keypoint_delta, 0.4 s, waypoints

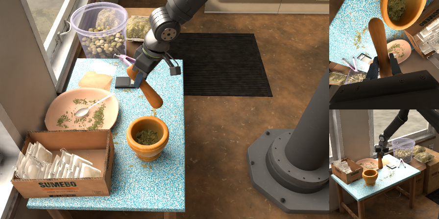R -79 646 689, -35 94 4, -43 -13 -90, 31. Camera 859, 0 75 66, 100 0 0

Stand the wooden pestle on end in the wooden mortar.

R496493379444477465488490515
